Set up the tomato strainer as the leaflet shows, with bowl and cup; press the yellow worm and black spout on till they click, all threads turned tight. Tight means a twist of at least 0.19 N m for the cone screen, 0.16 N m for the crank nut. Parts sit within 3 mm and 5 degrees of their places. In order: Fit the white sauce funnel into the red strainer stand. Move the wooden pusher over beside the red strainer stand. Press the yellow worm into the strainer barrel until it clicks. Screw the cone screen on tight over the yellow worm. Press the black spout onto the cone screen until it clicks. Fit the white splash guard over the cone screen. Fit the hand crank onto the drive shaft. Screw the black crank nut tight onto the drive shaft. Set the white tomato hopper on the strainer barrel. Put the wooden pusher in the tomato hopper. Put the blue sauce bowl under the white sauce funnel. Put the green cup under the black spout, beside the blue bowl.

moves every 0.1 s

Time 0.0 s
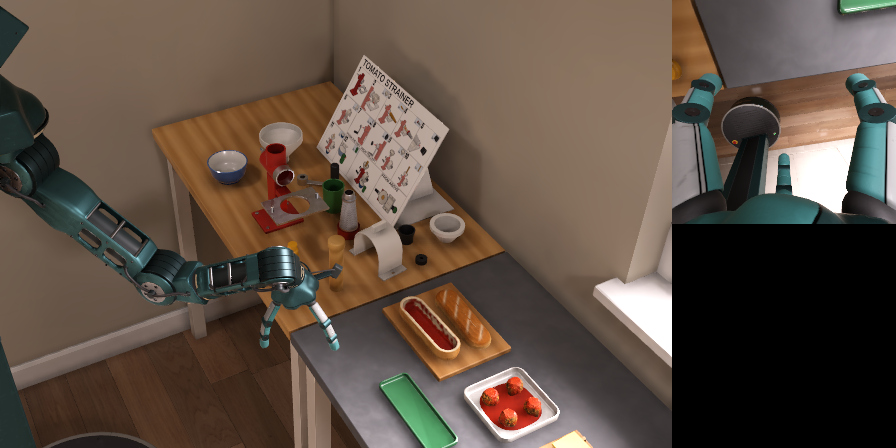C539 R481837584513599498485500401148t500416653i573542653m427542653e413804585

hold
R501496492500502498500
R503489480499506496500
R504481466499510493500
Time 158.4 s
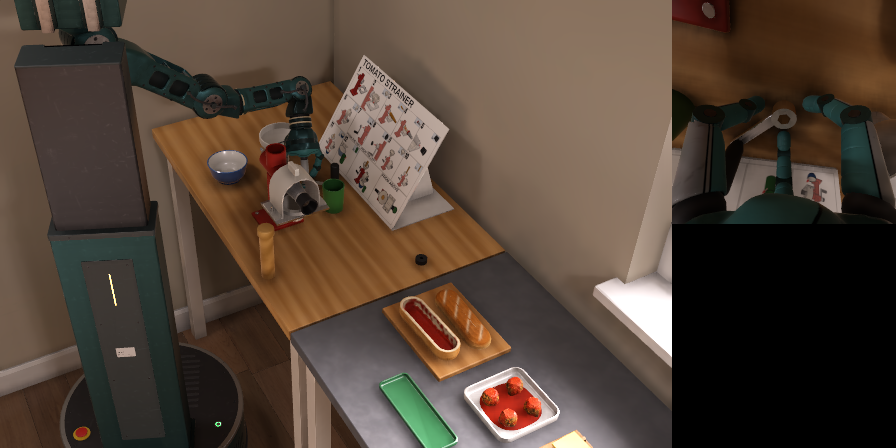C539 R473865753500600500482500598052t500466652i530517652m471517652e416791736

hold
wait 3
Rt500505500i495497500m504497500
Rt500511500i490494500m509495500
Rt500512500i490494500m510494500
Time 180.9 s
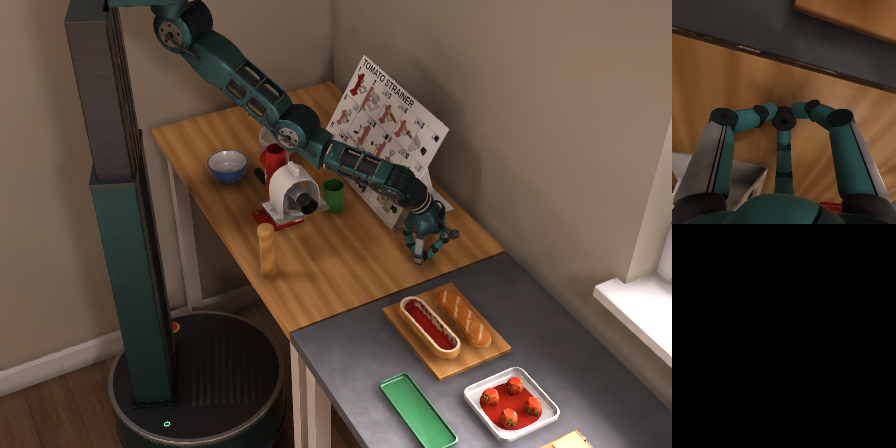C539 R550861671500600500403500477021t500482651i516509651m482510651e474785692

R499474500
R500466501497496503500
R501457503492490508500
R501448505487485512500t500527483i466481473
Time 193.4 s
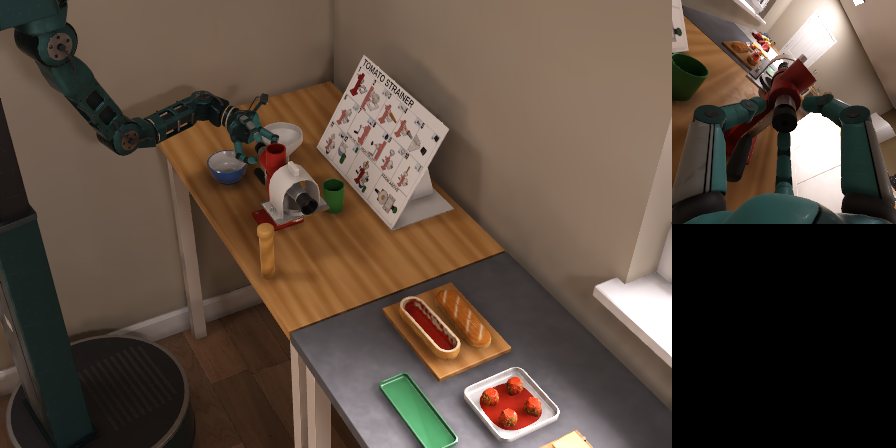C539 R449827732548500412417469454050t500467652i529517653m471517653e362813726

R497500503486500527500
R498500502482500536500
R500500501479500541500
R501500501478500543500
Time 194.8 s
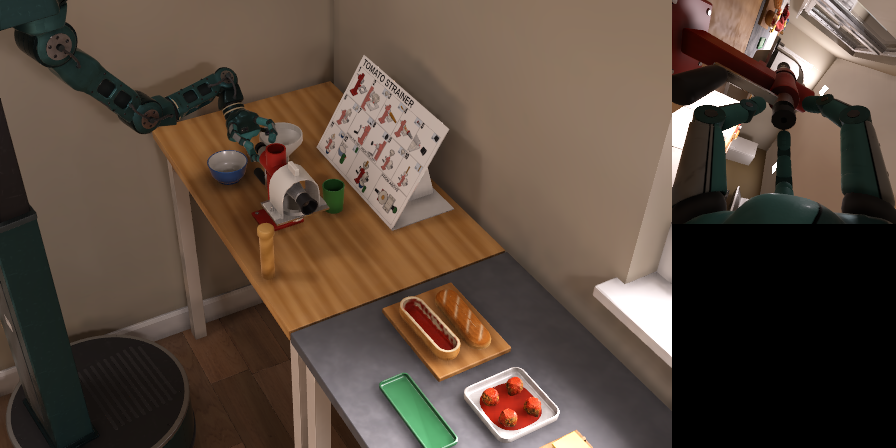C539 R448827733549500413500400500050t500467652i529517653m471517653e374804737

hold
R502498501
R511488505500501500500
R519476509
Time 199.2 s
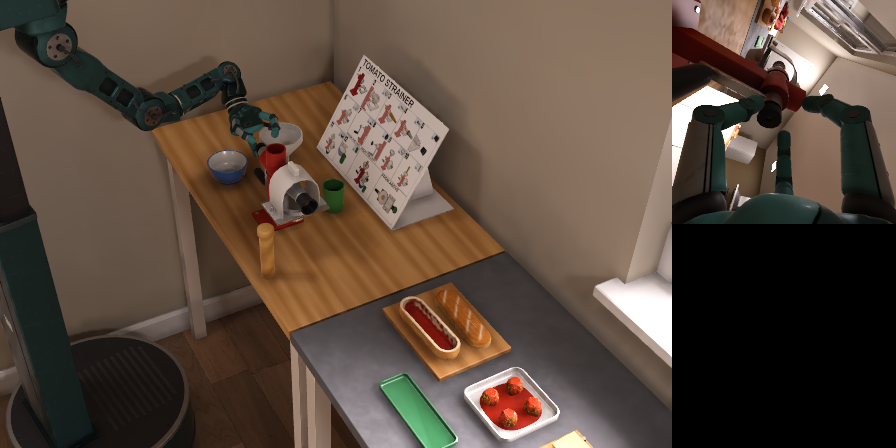C539 R451822734548500412501400500052t500464653i529517653m471517653e375802738

R509477506t500501500
R494472498t500502500
R481482490t500502499
R474496485t500503499
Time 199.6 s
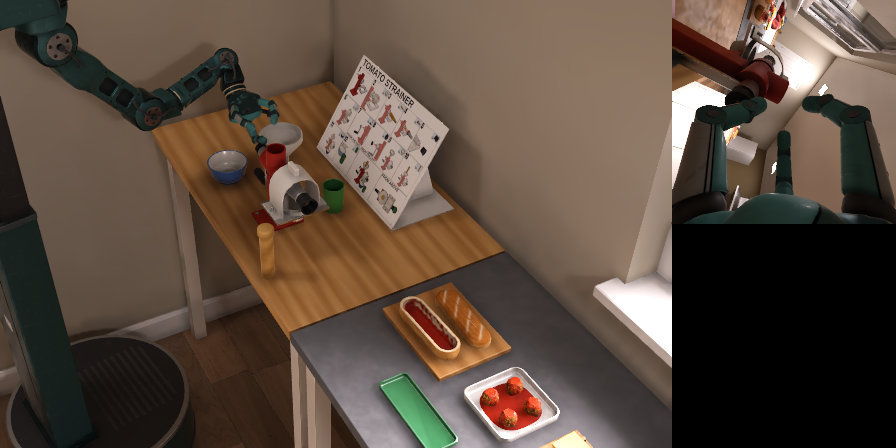C539 R448813733548501412500400499048t500470652i529517653m471517653e375802738

R476514487
R486528492t500496501
R505532500t500496501
R520529507
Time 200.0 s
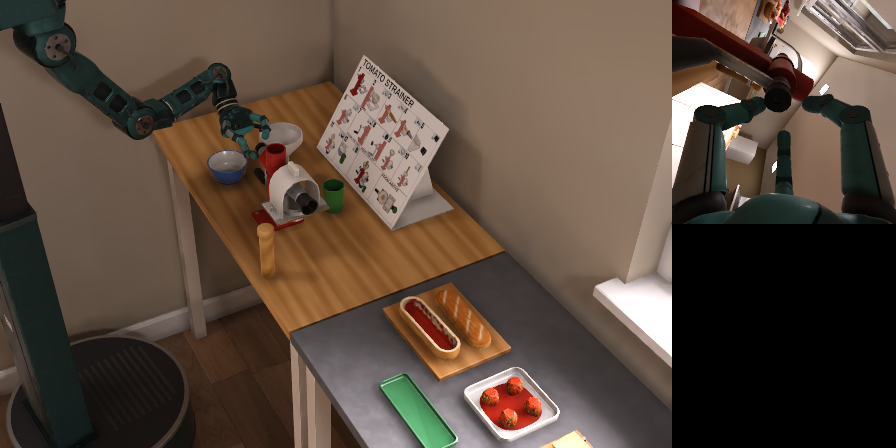C539 R446824731548500412500400500050t500467652i529517653m471517653e371806734

R516518507
hold
R499500500
hold
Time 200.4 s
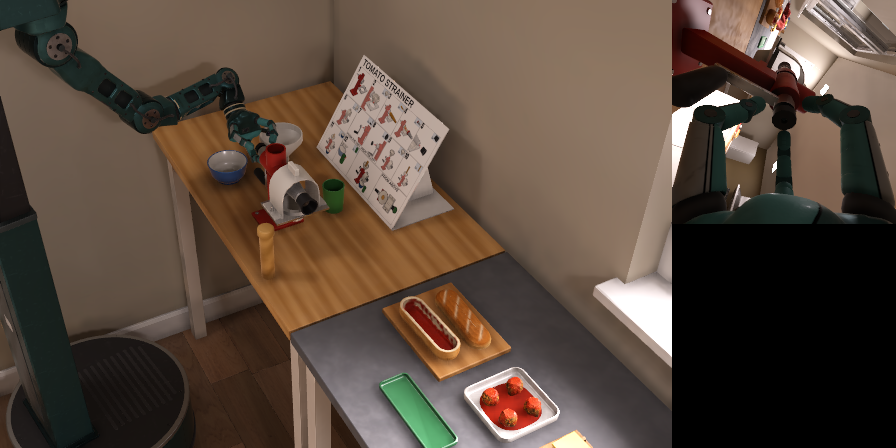C539 R448827732548500412500400500051t500466652i529517653m471517653e374804737

hold
hold
hold
hold
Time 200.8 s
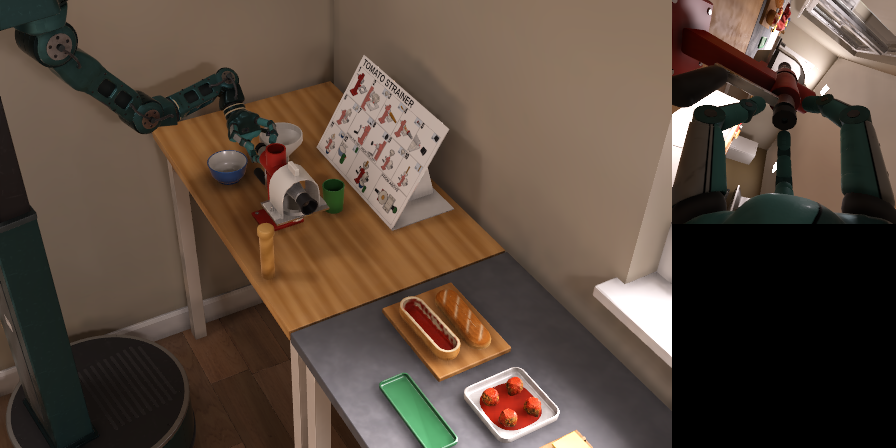C539 R449827732548500412501400500051t500466652i529517653m471517653e374804737

R511487507
R519474512
R510469507500499500500
R495471498
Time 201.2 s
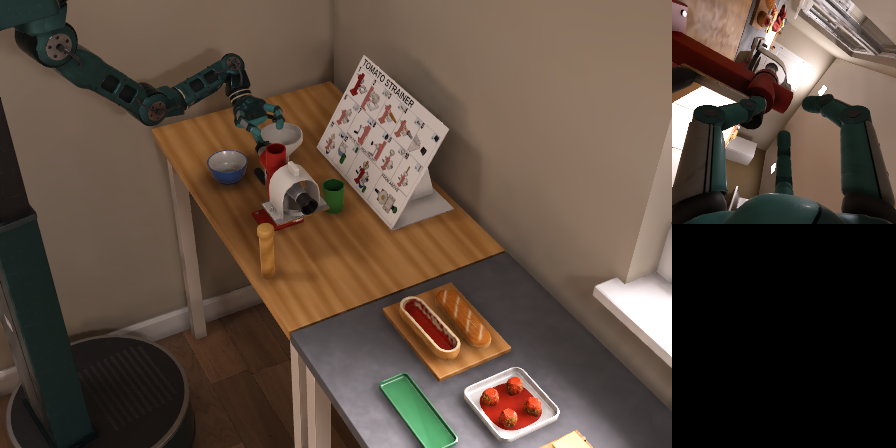C539 R453816735549500413501400500051t500466652i529517653m471517653e378800740

R481481490
R473495486t500501500
R476513487499501500500
R487527492t500496501
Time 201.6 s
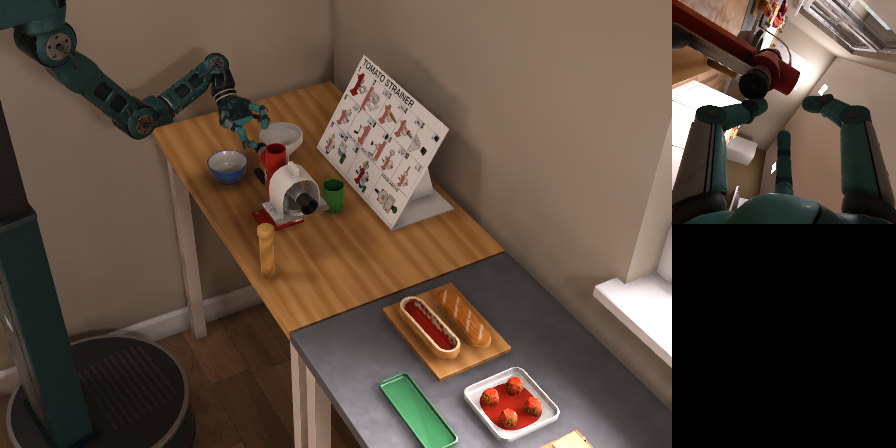C539 R443816730549500413500400500049t500470652i529517653m471517653e371806734

R505529502
R520522510
R526503513
R523486512t500501500
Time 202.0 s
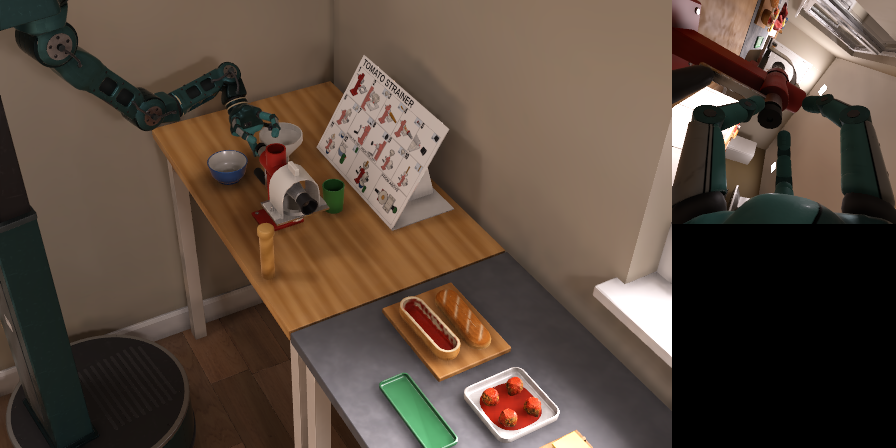C539 R452822735548500412500400501051t500465653i529517653m471517653e375802738

R509475505
R494472497
R481481490
R473495486
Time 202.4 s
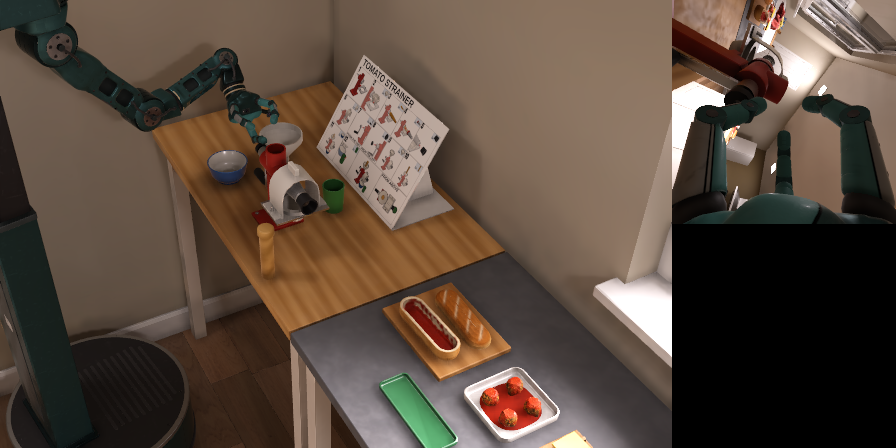C539 R448813733549501413500400499049t500469652i529517653m471517653e375803738

R476514487
R487527492
R505528502t500496501
R520522510
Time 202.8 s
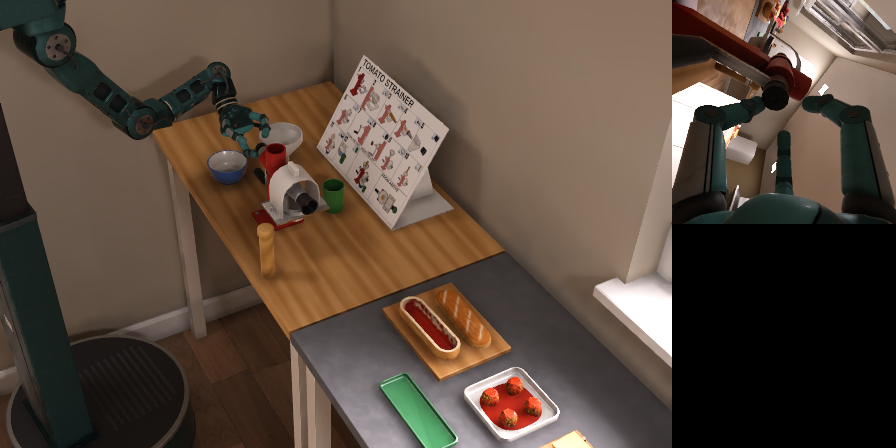C539 R445822731548500412500400500051t500466653i529517653m471517653e371806734

R526504513
R523487512t500501500
R509475505
R494471497
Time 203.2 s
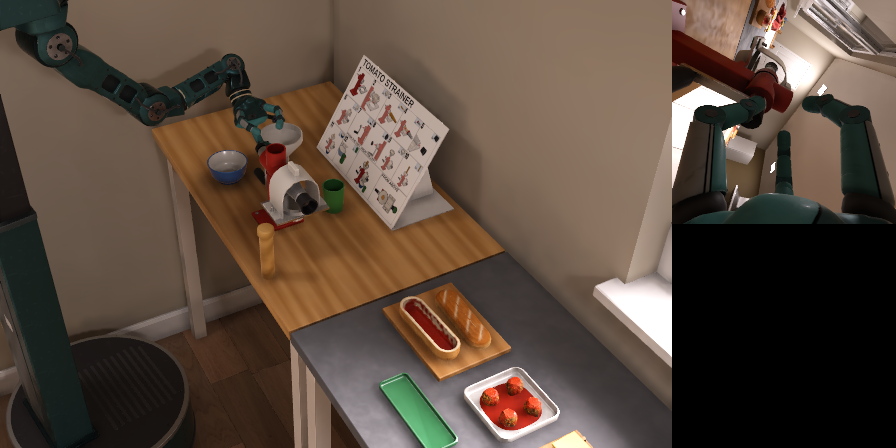C539 R453816735548500412500400500051t500466653i529517653m471517653e378800740

R481481490
R474495486t500501499
R477514487t500499500
R487527492
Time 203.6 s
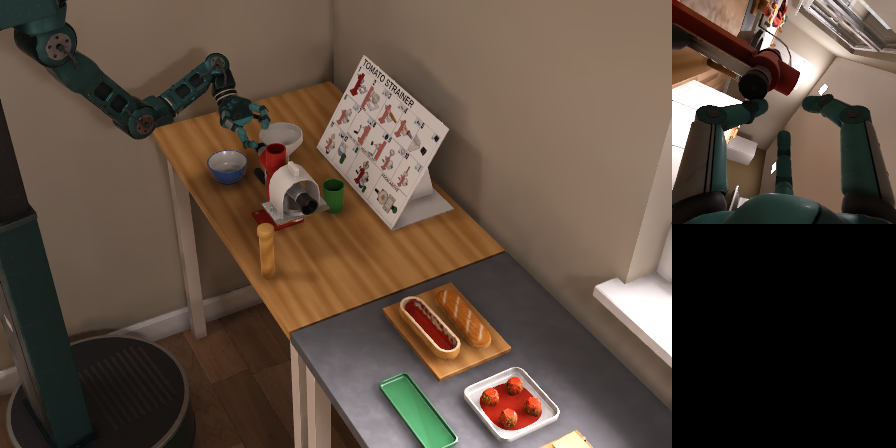C539 R444816730549500413500400500048t500470651i529517653m471517653e371806734

R504528502t500496501
R520523510t500495501
R526505513t500498500
R524487513
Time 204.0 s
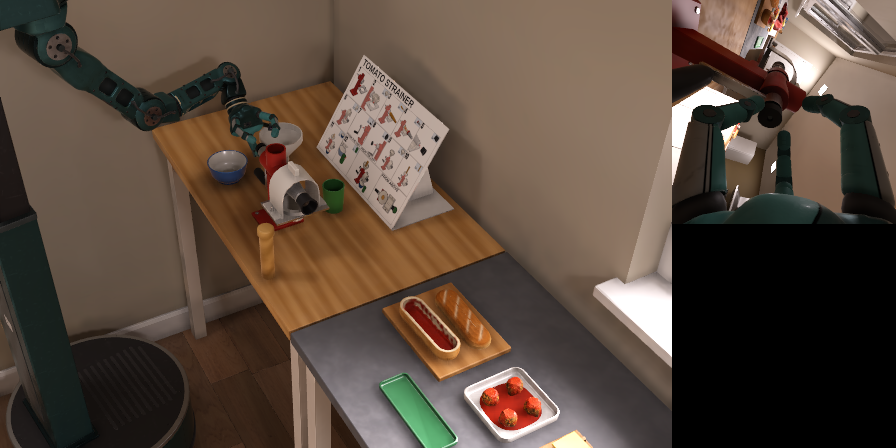C539 R451822734548500412500400501052t500465653i529517653m471517653e375802738

R510475506t500501500
R494471497t500502500
R480481489t500501500
R473496485t500501500
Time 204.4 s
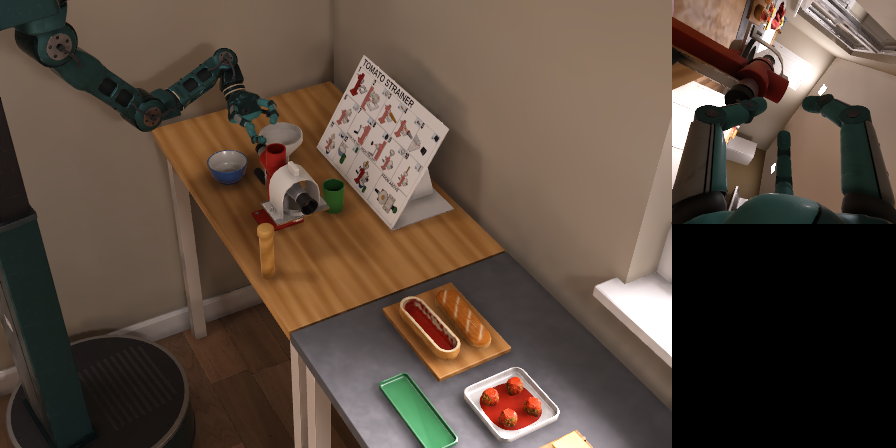C539 R448813733549501413500400499049t500469652i529517653m471517653e375803738

R476515487
R487528492
R506532501t500497501
R520528508
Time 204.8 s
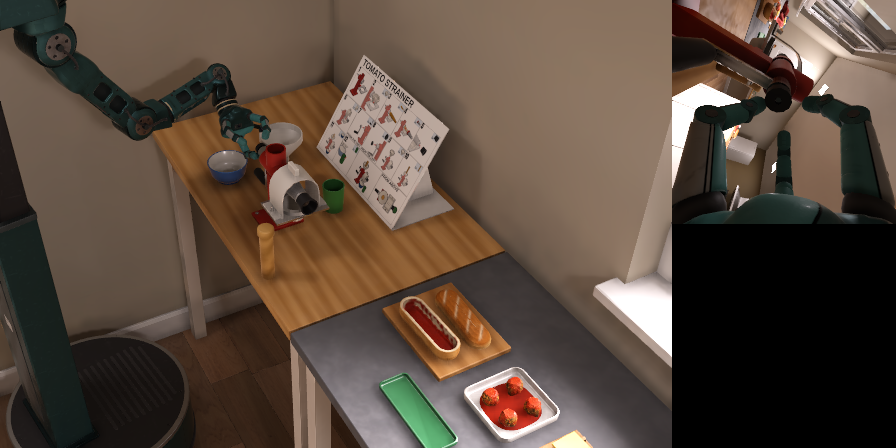C539 R446824731548500412500400500050t500467653i529517653m471517653e370807734

R516517507
R505506503
hold
hold
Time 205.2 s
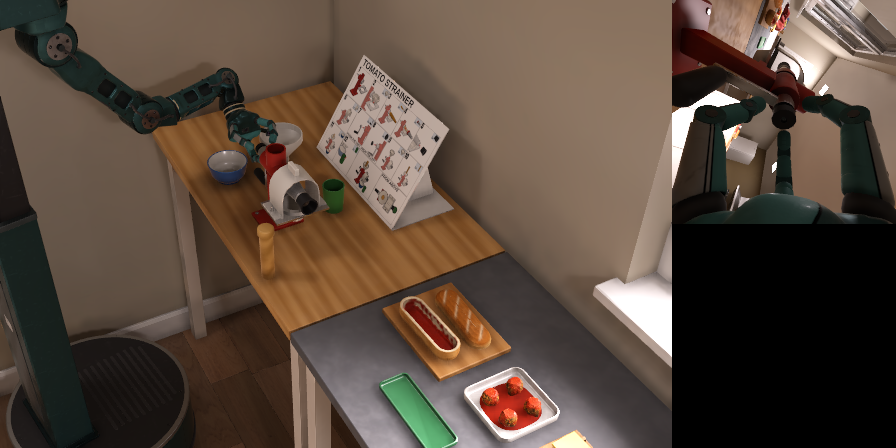C539 R448827732548500412500400500050t500467653i529517653m471517653e374804737

hold
hold
hold
hold
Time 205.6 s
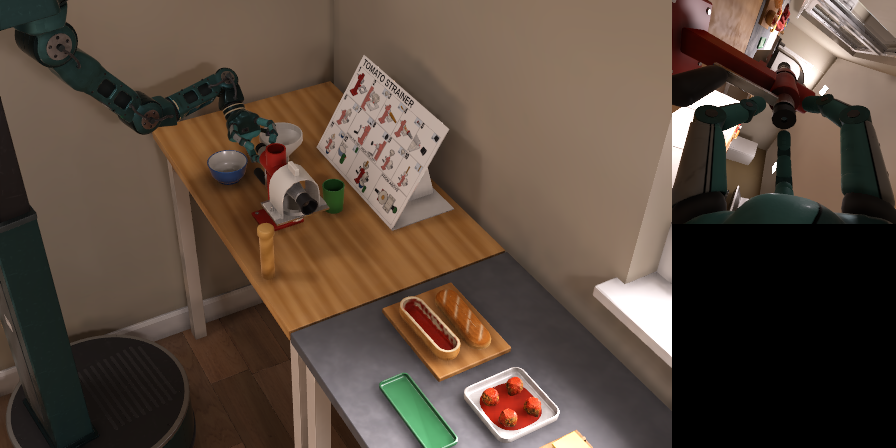C539 R448827732548500412501400500050t500467653i529517653m471517653e374804736

R511488507
R519475512
R511469507
R495471498
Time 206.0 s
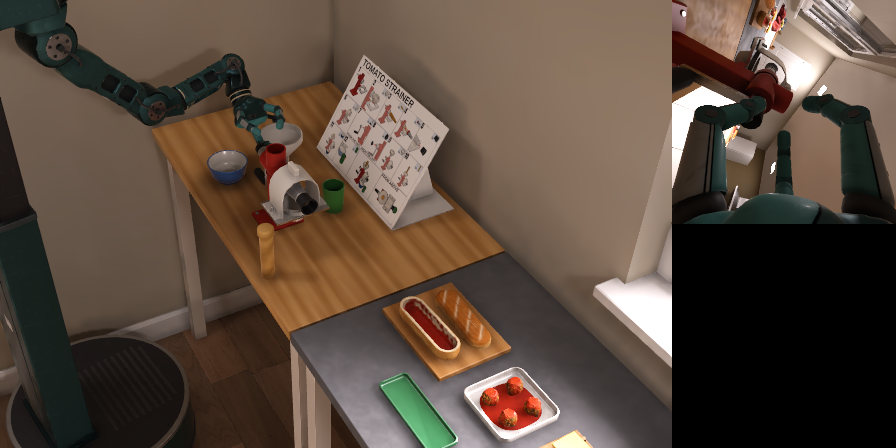C539 R453816735548500413501400500051t500466653i529517653m471517653e378800740

R481481490
R473495486
R476513487
R488526492
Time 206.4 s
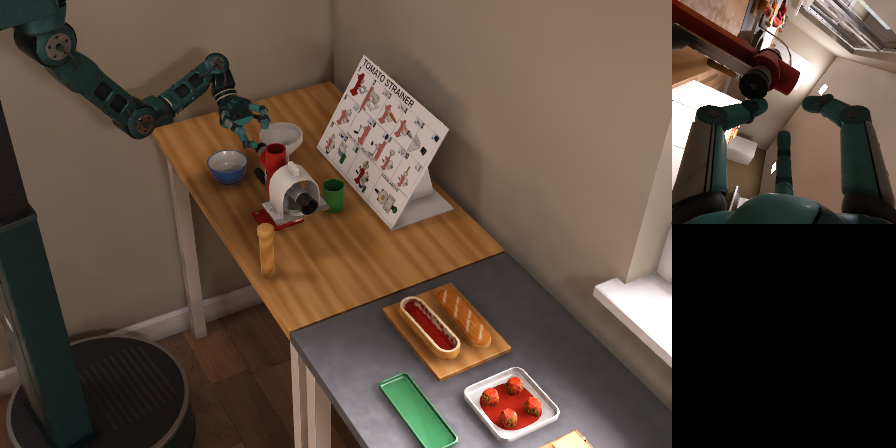C539 R443816730549500413500400500048t500470652i529517653m471517653e371806734

R506528502t500496501
R520522510
R525504513t500499500
R522487512t500501499
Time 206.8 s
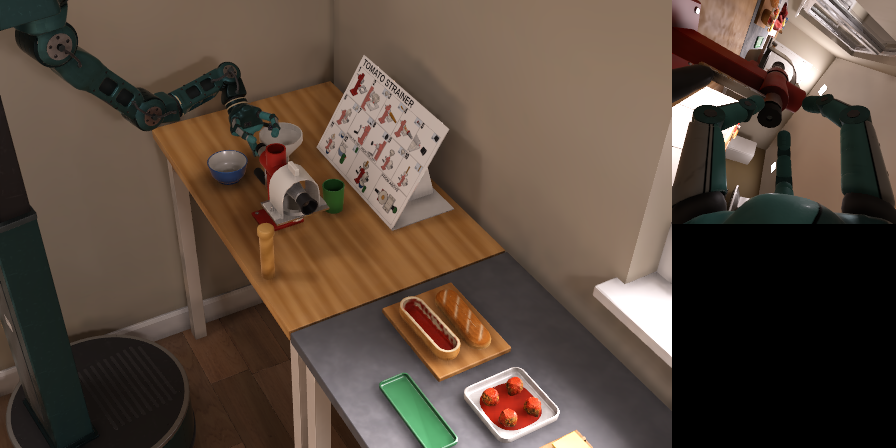C539 R451822734548500412500400501052t500465653i529517653m471517653e375802738

R509476505t500502499
R495472497
R482482490
R474495486
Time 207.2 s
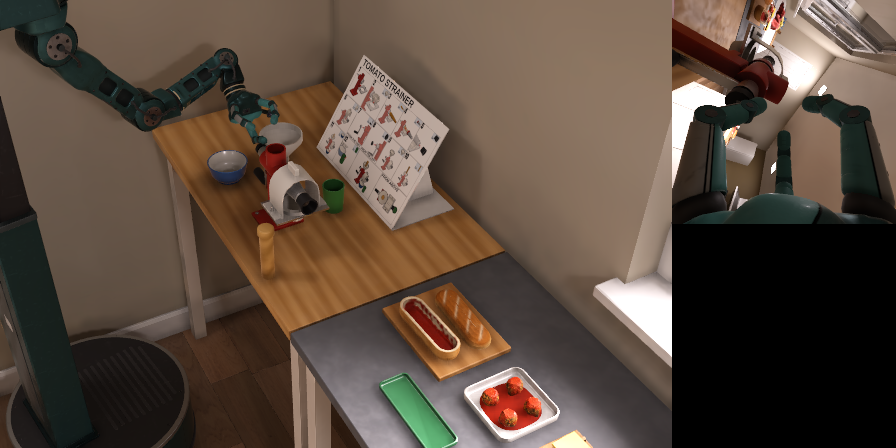C539 R448813733549501413500400499048t500470651i529517653m471517653e375802738

R477514488
R487526493t500496502
R504528502
R520522509t500494502
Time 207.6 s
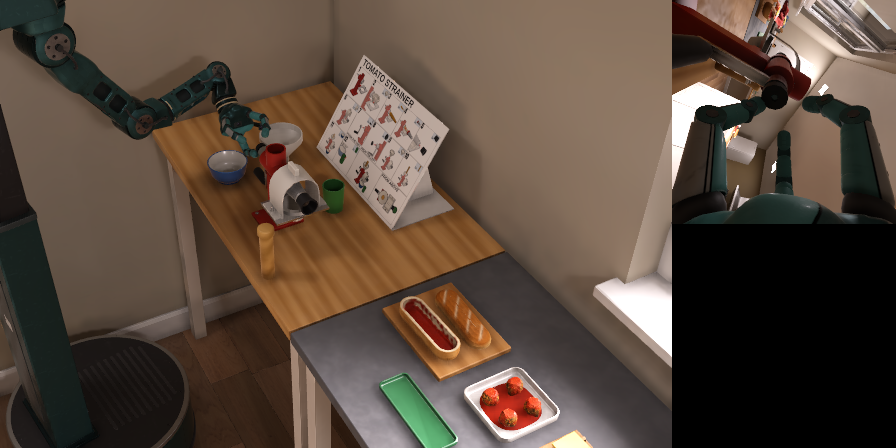C539 R445822731548500412500400501050t500467653i529517653m471517653e371806734

R526505513
R524488513
R509476505t500501500
R494471497t500502499
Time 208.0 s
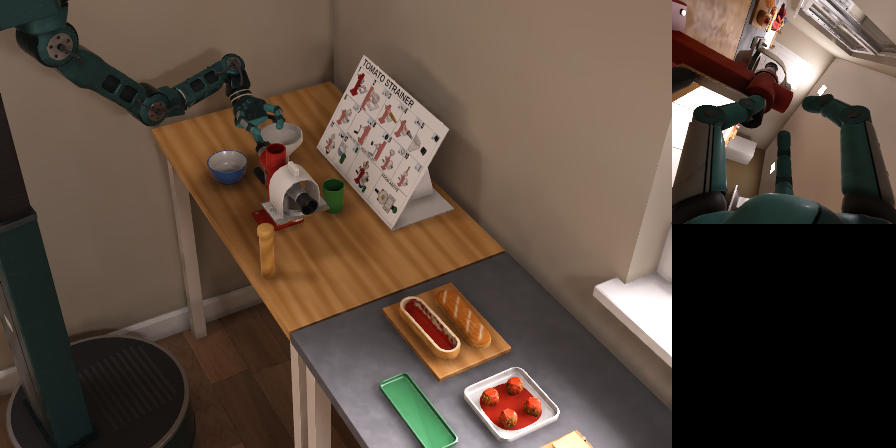C539 R453816735548500412501400500052t500465653i529517653m471517653e378800740

R481481490
R474496486t500502499
R476515487
R486527492
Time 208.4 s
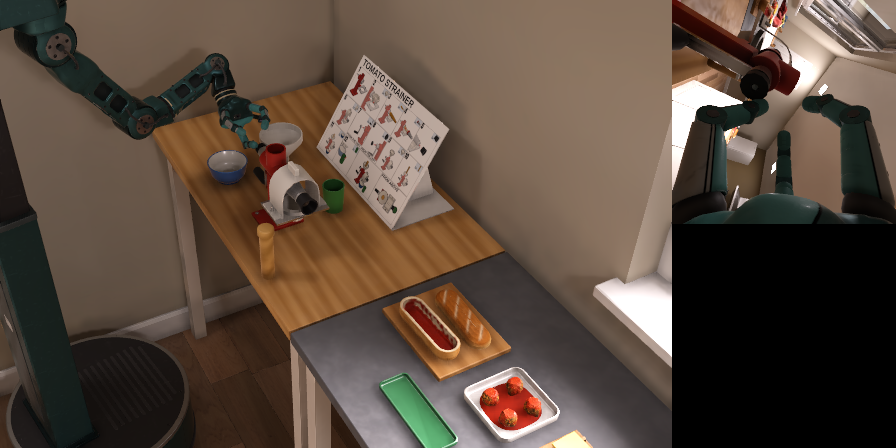C539 R443817730549500413500400500049t500469652i529517653m471517653e371806734

R505532501t500496502
R520529508t500498501
R516517506
R505506502
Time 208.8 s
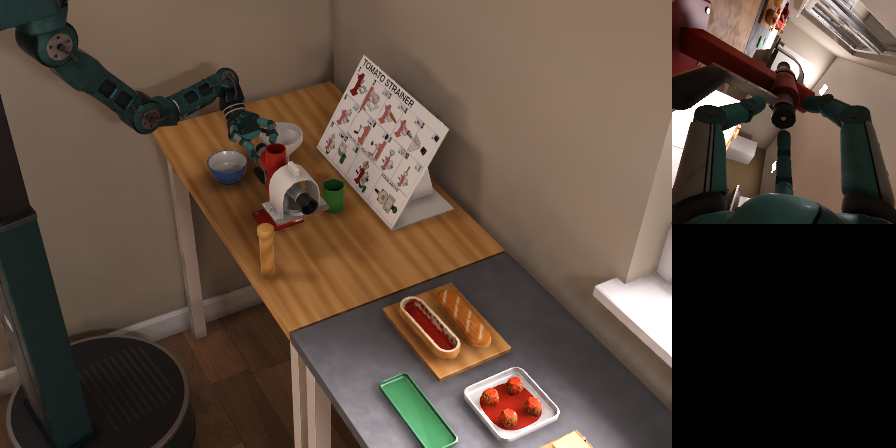C539 R449827732548500412500400501051t500466653i529517653m471517653e374804737

hold
hold
hold
hold
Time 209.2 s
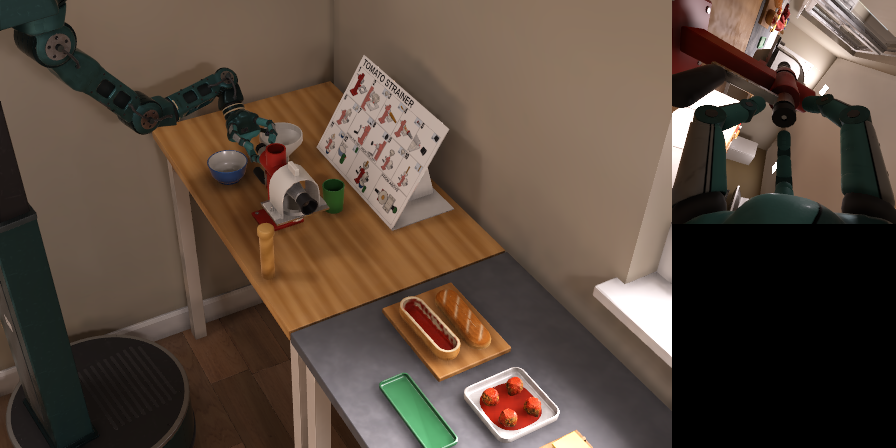C539 R448827732548500412500400500051t500466653i529517653m471517653e374804736

hold
hold
Rt500504500i497498500m503498500
Rt500509500i492496500m508496500
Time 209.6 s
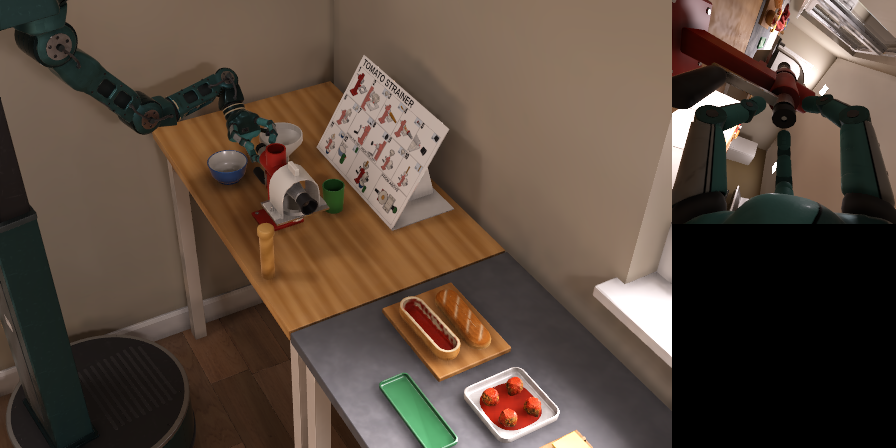C539 R448827732548500413500400500048t500468653i528516653m472516653e374804736

Rt500513500i489494500m511494500
Rt500509500i492495500m508496500
Rt500511496i486492494m514492494
Rt500503500i498499500m502499500
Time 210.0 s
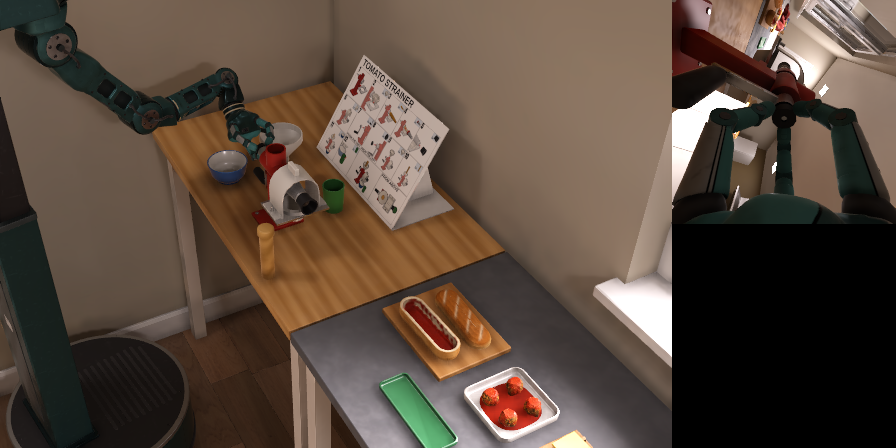C539 R448827732548500412500400500025t500479652i518510652m482511652e374804736

Rt500507498i494496498m508496497
R500500501t500516493i482489490m519489490
R501500500501500498500t500522488i474485483m526485483
R501500500506500487500t500518490i478487486m522487486
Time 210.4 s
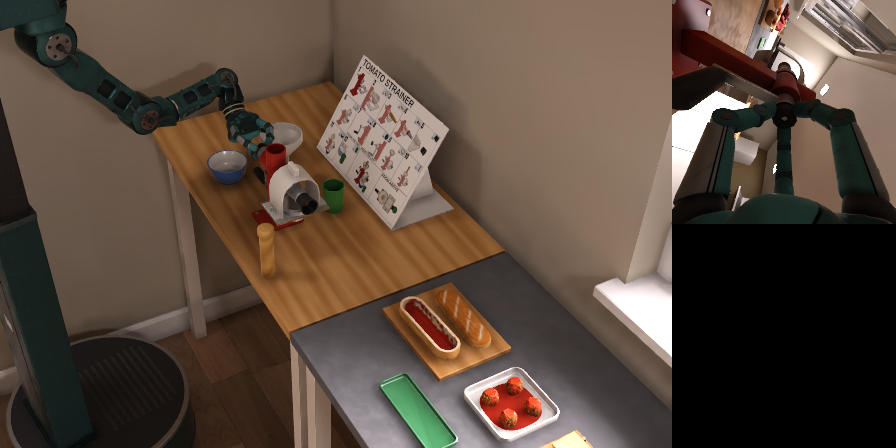C539 R448827732548500412497400498023t500481652i517510652m483510652e374804736

R501499500513500474500t500517491
R501499500518500464500t500515493i481489489m520489489
R501499499521500459500t500514493i482490490m519489490
R501499499522499457500t500515493i481489490
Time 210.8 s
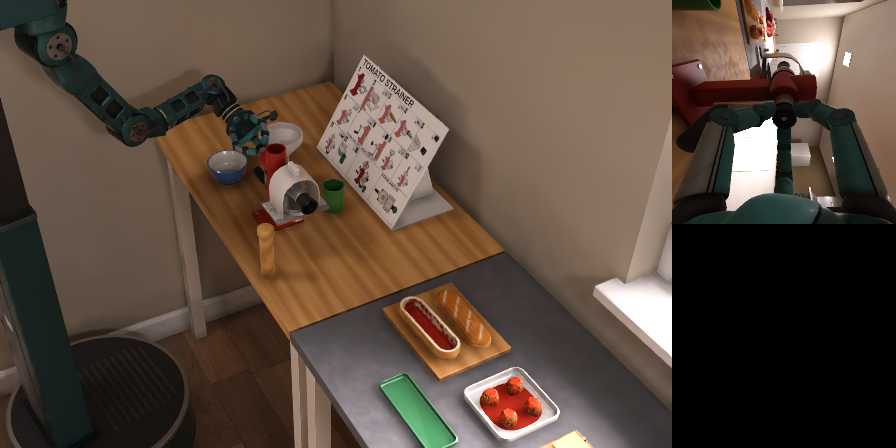C539 R449827732548500412446421471023t500481652i517510652m483510652e367809731

R500499499522499457500t500517491i479488487m522488487
R500499499521500459500t500520490i476486485m524486485
R499502499518500465500t500521489i477487484m528484481
R499502499511499479500m528484482
